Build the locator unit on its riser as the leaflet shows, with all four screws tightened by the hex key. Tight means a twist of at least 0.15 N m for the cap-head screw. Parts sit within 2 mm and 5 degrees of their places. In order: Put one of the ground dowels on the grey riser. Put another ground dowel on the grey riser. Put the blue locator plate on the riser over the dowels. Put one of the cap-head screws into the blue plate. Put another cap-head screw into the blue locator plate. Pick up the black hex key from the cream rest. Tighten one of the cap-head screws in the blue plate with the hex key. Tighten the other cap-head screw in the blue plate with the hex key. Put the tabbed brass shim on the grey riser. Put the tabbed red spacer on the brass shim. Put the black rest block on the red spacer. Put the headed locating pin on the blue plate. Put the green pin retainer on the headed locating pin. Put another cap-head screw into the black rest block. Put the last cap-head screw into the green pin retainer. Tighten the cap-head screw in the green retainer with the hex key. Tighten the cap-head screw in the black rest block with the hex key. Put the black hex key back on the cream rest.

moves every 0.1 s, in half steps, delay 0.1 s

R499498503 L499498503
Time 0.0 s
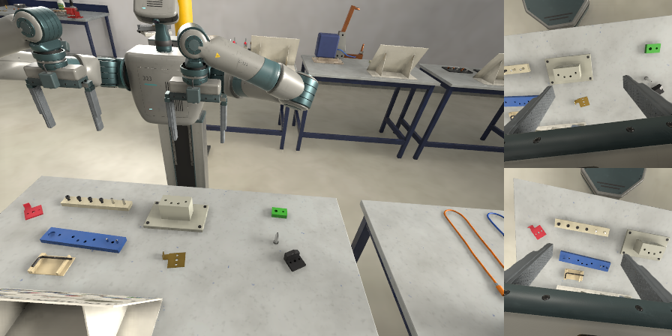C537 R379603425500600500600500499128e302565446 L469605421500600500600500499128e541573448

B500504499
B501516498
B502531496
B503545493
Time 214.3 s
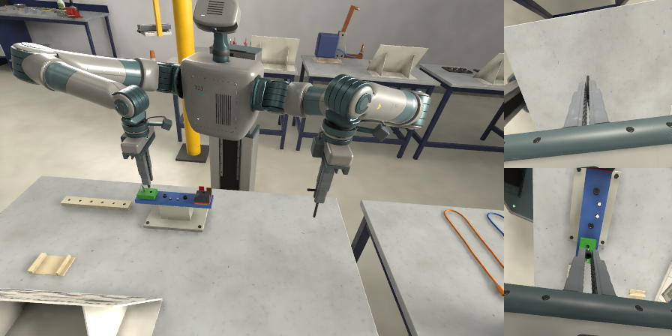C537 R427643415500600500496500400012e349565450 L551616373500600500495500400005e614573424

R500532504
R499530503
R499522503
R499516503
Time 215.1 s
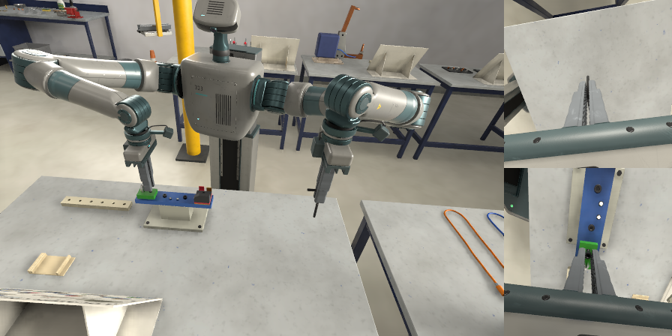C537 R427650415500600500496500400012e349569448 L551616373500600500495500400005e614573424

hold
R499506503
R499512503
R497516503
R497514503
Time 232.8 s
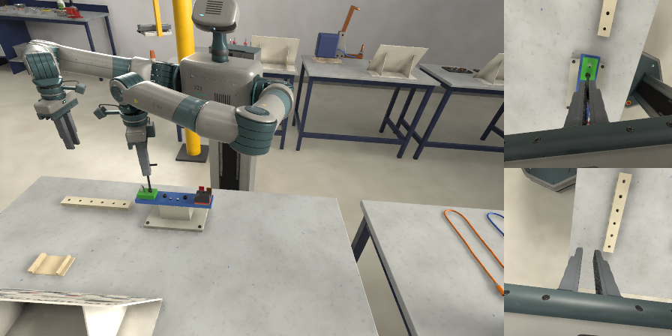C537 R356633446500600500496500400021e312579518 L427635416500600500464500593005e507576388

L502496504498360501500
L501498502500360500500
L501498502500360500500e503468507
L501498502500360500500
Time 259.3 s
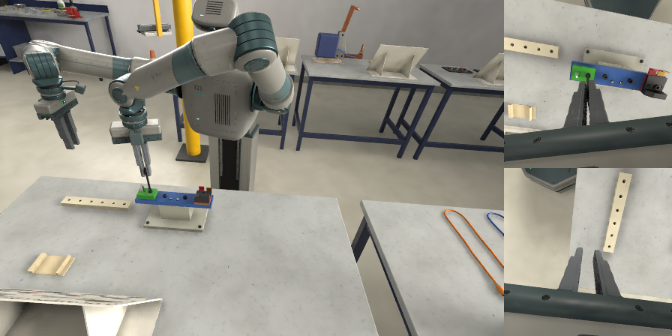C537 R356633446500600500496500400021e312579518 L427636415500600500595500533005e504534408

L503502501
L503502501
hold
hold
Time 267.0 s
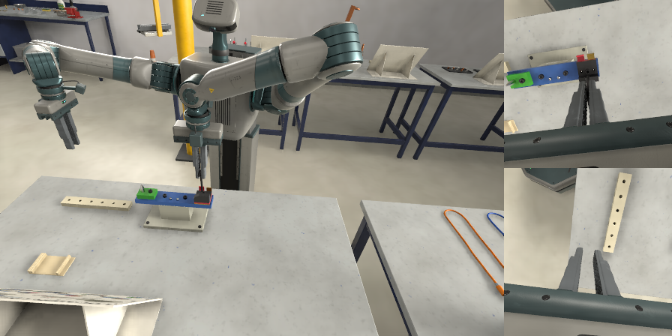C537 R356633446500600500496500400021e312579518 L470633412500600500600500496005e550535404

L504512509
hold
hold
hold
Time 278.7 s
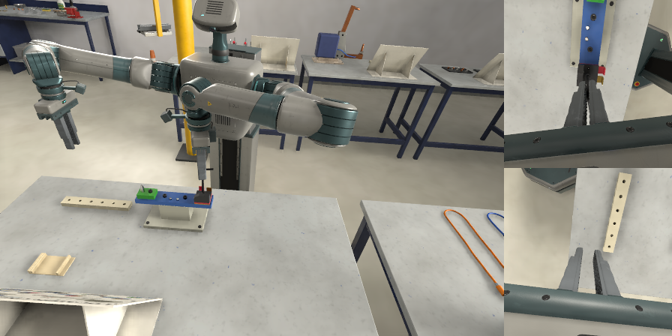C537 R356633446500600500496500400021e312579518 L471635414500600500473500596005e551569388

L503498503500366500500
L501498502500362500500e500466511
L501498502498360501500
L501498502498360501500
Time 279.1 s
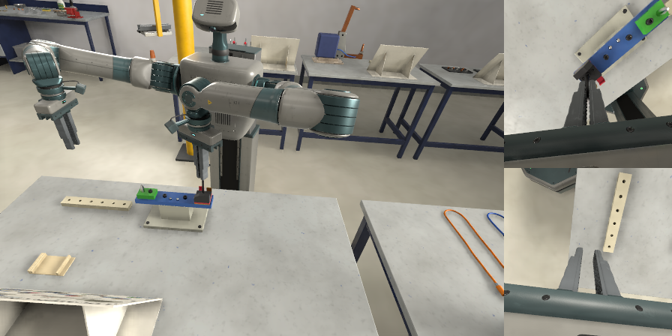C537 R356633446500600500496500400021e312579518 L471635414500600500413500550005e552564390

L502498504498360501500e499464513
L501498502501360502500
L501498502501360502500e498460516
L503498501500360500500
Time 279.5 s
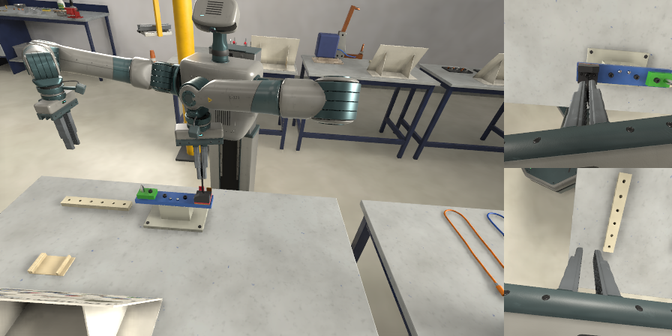C537 R356633446500600500496500400021e312579518 L470635414500600500404500472005e552557392

L503498501500360500500e495458518
L500498500500360500500
L500498500500360500500e495460518
L502498499500360500500
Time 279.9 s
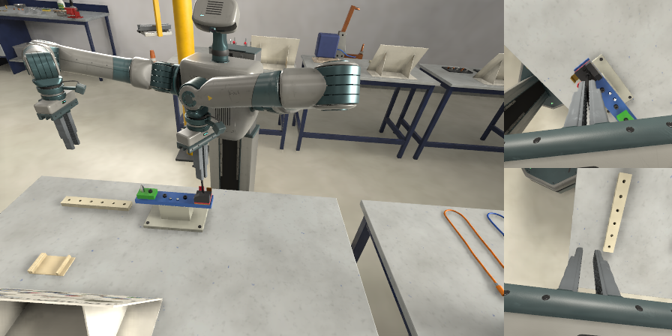C537 R356633446500600500496500400021e312579518 L470635414500600500454500411005e551551395

L503498501500360500500e492456521
L504498500500360500500
L502498499498360501500e491454524
L502498499499360503500
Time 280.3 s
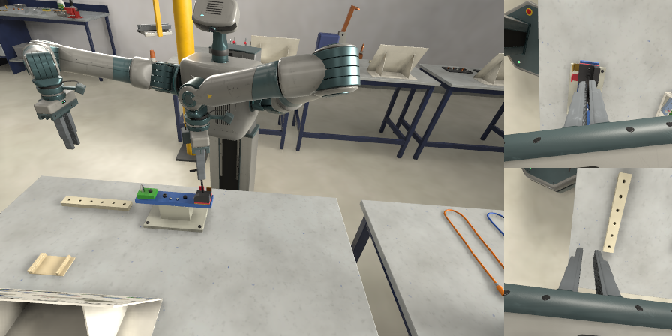C537 R356633446500600500496500400021e312579518 L470635414500600500533500406005e550543399

L503498501499360503500e489452529
L504498500501360502500
L504498500500360500500e482448534
L504498500500360500500
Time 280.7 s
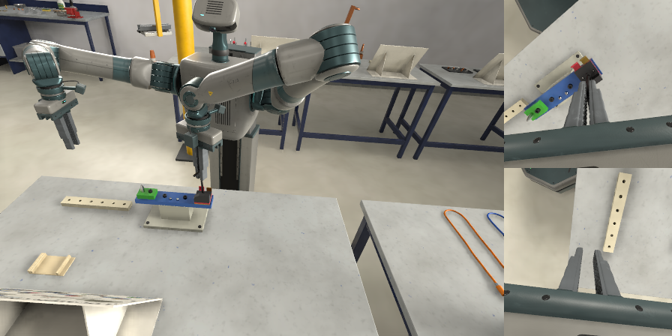C537 R356633446500600500496500400021e312579518 L470635414500600500591500459005e548535403

L504498500500360500500e477446538
L505498502500366500500
L505498502501388502500
L505498502500418500500
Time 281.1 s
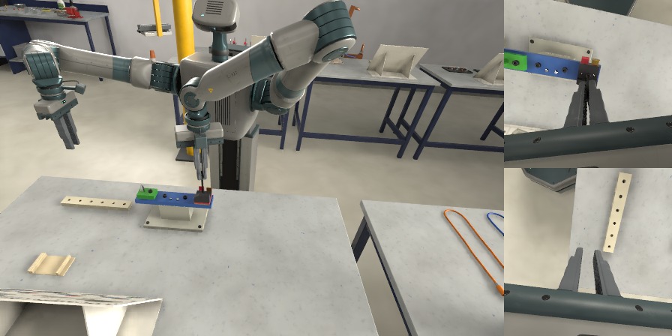C537 R356633446500600500496500400021e312579518 L470635413500600500593500536005e545526410

L503500501498452501500
L503502501
hold
L503502501500498500500
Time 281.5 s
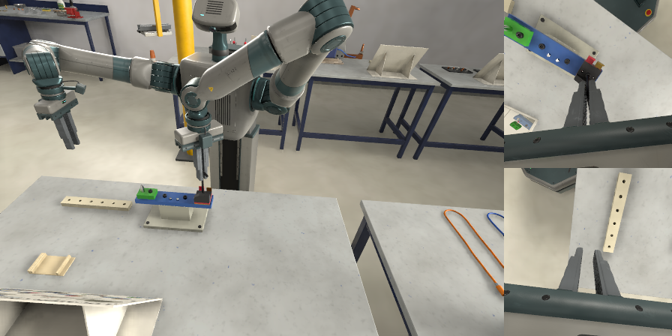C537 R356633446500600500496500400021e312579518 L471635413500600500579500561005e543522413

hold
hold
hold
L503500503
L502502504
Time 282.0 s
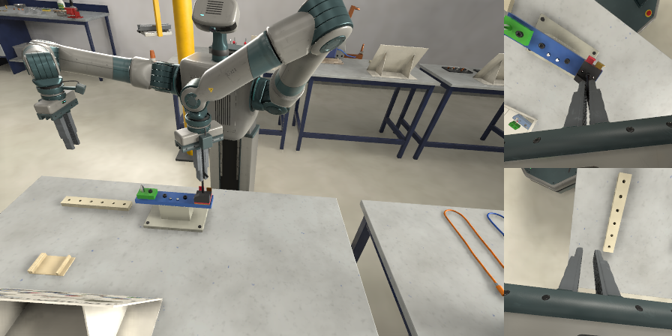C537 R356633446500600500496500400021e312579518 L470636413500600500579500562005e542523413

L503506503
L503510501
hold
L503504501
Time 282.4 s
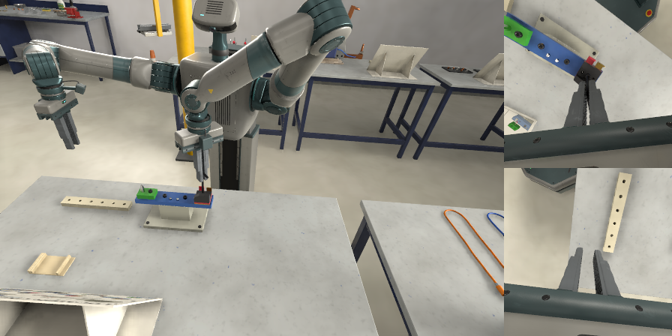C537 R356633446500600500496500400021e312579518 L470637414500600500579500562005e542523413

hold
hold
L501498502500542500500e505516487
L501498502500586500500
L501498502500620500500e523548462
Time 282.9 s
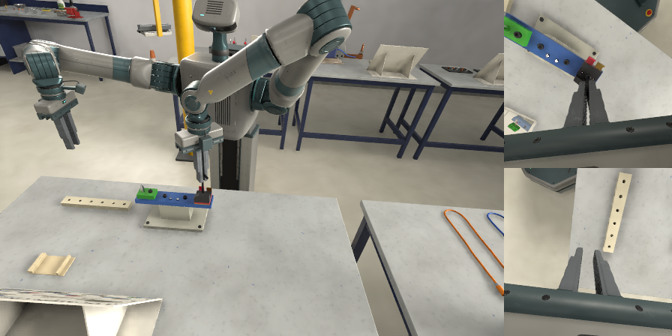C537 R356633446500600500496500400021e312579518 L470637414500600500581500558005e542523412

L501498502501630502500
L501498502503632501500
L501498502502632499500e518554462
L501500502500634500500
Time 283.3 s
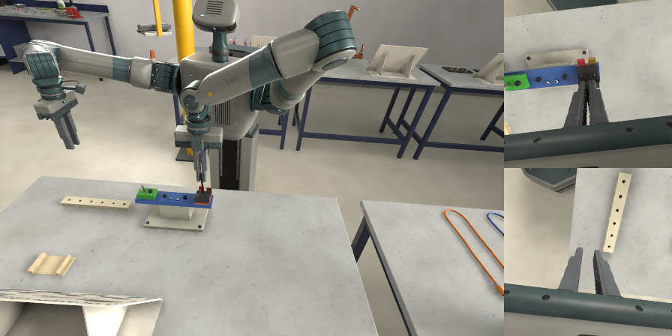C537 R356633446500600500496500400021e312579518 L470637414500600499600500491005e546532406

L502500504500634500500e513546470
L502500504500634500500
L502500504500632500500
L502500504502632499500e509546474
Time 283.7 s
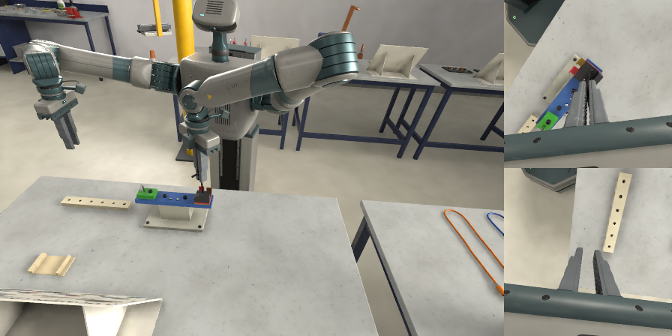C537 R356633446500600500496500400021e312579518 L470637414500600499565499424005e548539401

L502500504502634499500
L502500504503634501500e508544479
L502500504501634502500
L503500503501632502500
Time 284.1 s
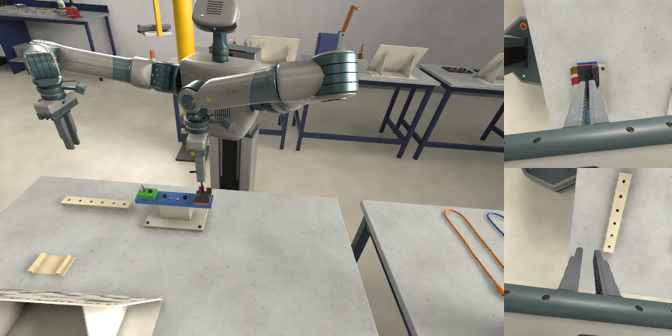C537 R356633446500600500496500400021e312579518 L470637414501600500493500400005e549547397

L503500503500632500500e507540482
L503500503500634500500
L503500503500634500500
L503500503500634500500e504538485
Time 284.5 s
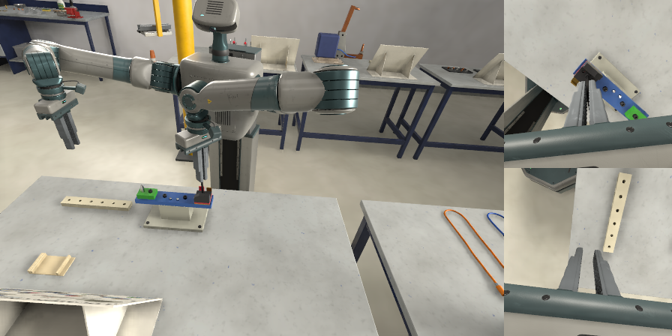C537 R356633446500600500496500400021e312579518 L470637414500600499426500433005e551553394

L503500503502634499500
L503500503502634499500
L503500503502634499500e503538486
L503500503501632502500
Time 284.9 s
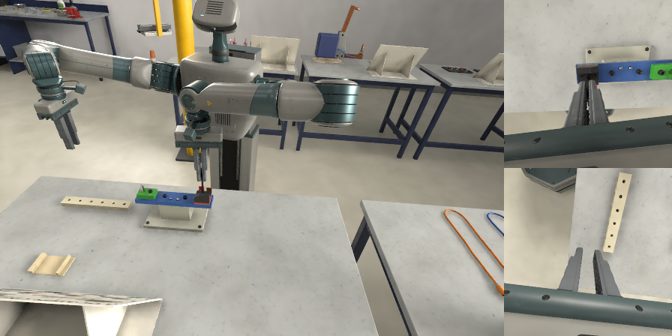C537 R356633446500600500496500400021e312579518 L470637414501600499400501504005e551559391

L503500501501632502500e504534489
L503500501501634502500
L503500501502632499500
L503500501502624499500e500532491
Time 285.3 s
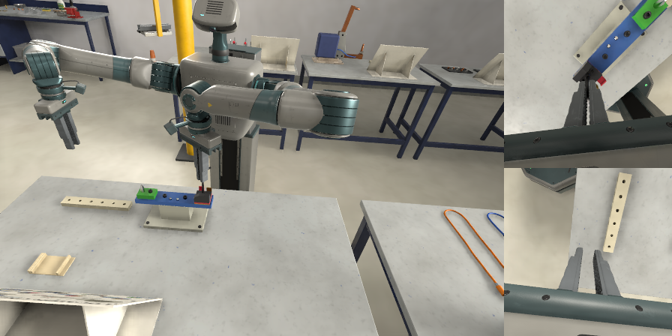C537 R356633446500600500496500400021e312579518 L471637414500600499431501573005e551565390

L503498501500610500500
L503490501500576500500
L503484501501534502500
L503482501501480502500
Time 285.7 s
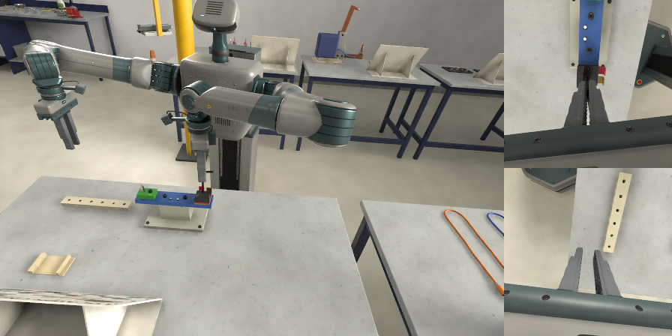C537 R356633446500600500496500400021e312579518 L471637414500600499489501599005e551569388

L503488503501434502500e505478507
L503496503500398500500e501472508
L503498501500376500500
L503500501500366500500e500468511
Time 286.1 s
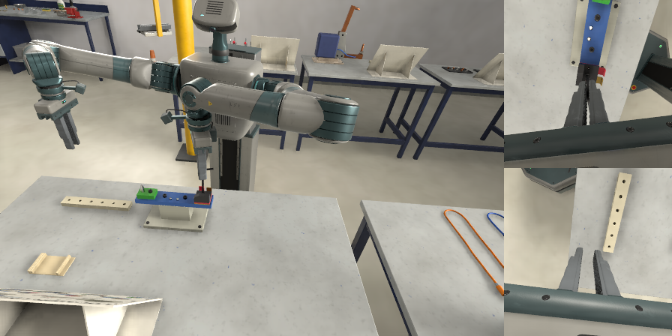C537 R356633446500600500496500400021e312579518 L471635414500600500465500594005e552566389

L501498502500362500500
L502498504500360500500
L502498504500360500500e497464512
L501498502498360501500
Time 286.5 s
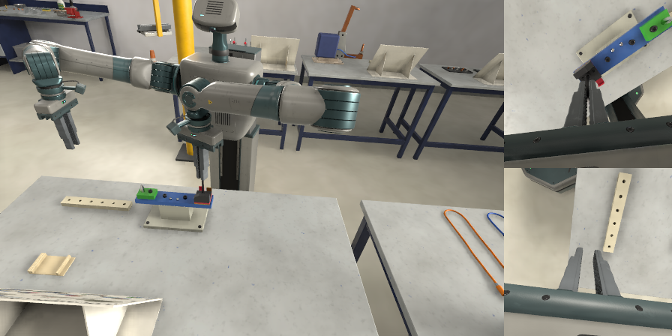C537 R356633446500600500496500400021e312579518 L470635414500600500409500541005e552561391

L501498502498360501500e496460515
L501498502500360500500
L503498501500360500500e496460517
L500498500501360502500
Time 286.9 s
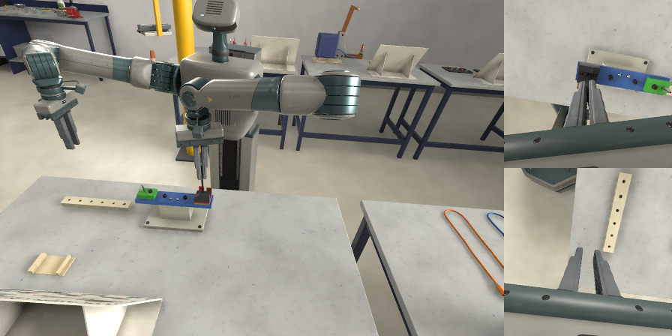C537 R356633446500600500496500400021e312579518 L470635414500600500407500462005e551554394

L502498499500360500500e494456520
L502498499500360500500
L503498501500360500500
L503498501500360500500e492458521
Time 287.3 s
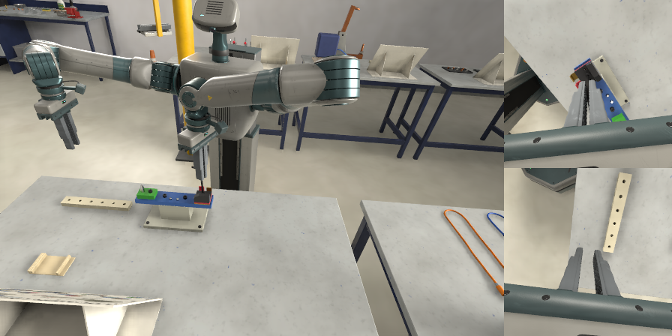C537 R356633446500600500496500400021e312579518 L470635414500600500464500407005e551547397

L503498501500360500500
L502498499500360500500e488452527
L503498501498360501500
L504498498498360501500
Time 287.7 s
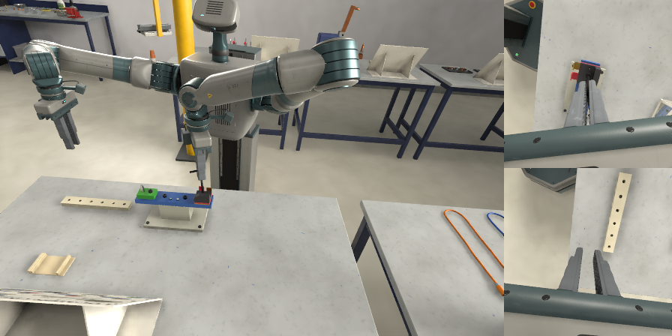C537 R356633446500600500496500400021e312579518 L470635414500600500542500409005e549540401

L504498500498360501500e485450531
L504498500501360502500
L504498500501360502500e479446537
L503498503501360502500
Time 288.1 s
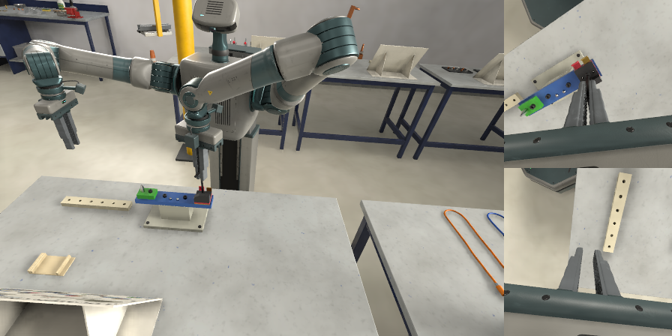C537 R356633446500600500496500400021e312579518 L470635413500600500595500468005e547531406

L503496501500364500500
L503498503500388500500e485474522
L504498500500418500500e494492507
L504502500498452501500
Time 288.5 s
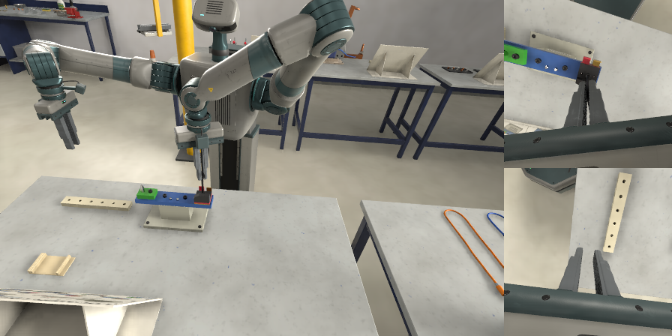C537 R356633446500600500496500400021e312579518 L470635414500600500590500544005e543523412

L504502500
hold
hold
hold
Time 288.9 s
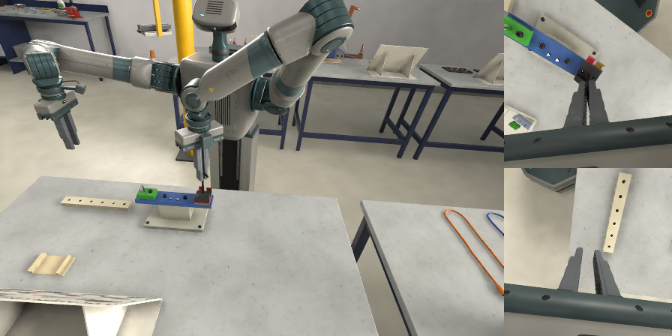C537 R356633446500600500496500400021e312579518 L471636413500600500579500562005e543523413

L503500501
hold
hold
hold
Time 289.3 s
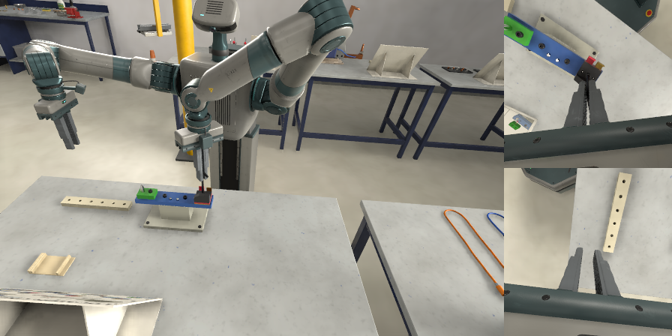C537 R356633446500600500496500400021e312579518 L470636413500600500579500562005e543523413

L503500501
L503502501
L503506501
L503510503
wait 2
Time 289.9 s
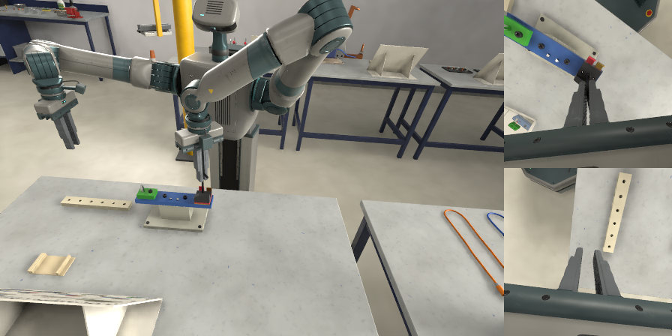C537 R356633446500600500496500400021e312579518 L470637413500600500579500561005e542523412

L503500501
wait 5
L502500499
hold
hold
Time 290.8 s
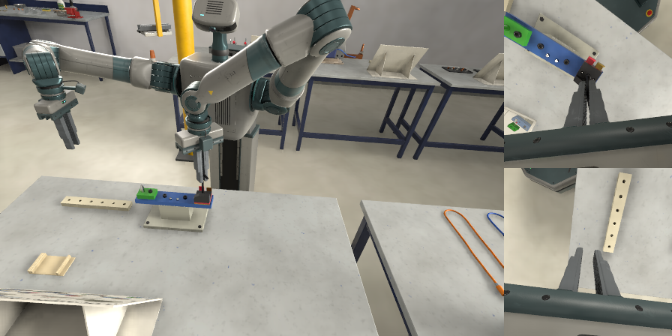C537 R356633446500600500496500400021e312579518 L470638414500600500579500561005e542523412

L503500501500542500500
L503500501500586500500
L501500502500620500500
L500498500500630500500e524554459
